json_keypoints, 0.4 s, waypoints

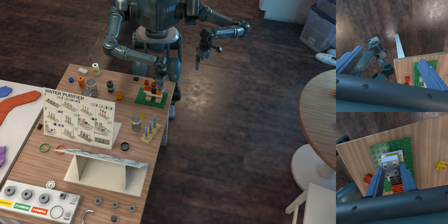R 451 31 123, 1 2 -100, 98 -22 1, 31. L 347 277 242, 0 0 -100, 83 -57 0, 110. Base. Camera 1677 15 1567, -58 3 -81, 0 100 4
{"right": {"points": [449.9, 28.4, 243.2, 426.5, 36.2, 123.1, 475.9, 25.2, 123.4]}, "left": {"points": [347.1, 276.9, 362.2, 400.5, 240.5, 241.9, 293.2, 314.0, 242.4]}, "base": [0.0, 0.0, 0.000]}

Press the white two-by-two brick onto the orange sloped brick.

{"right": {"points": [450.0, 28.6, 242.1, 420.4, 36.8, 122.1, 480.6, 23.4, 122.2]}, "left": {"points": [347.6, 277.0, 362.1, 400.9, 240.6, 241.8, 293.6, 314.1, 242.4]}, "base": [-0.1, 0.2, 0.000]}
